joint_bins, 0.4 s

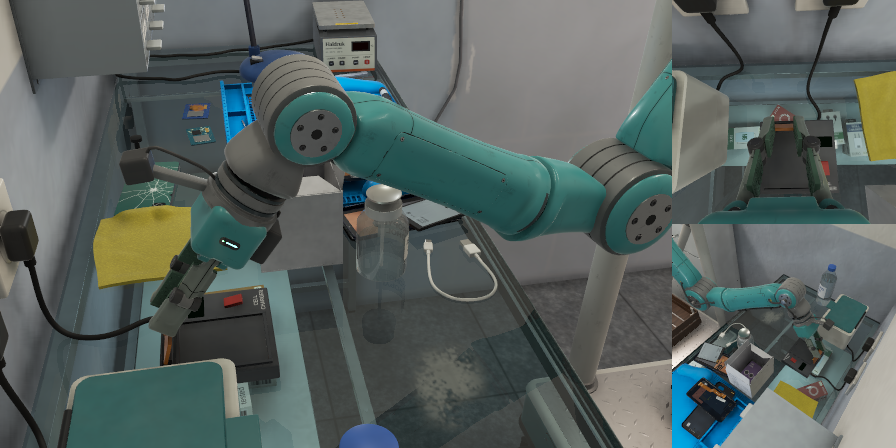R joints -10 27 93 -6 -85 9, 1027 110 71, 58 0 -81, 0 -100 0, 24. Camera 960 638 496, -15 -82 -55, -98 18 0

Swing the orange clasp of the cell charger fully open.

130 140 112 131 121 127 61
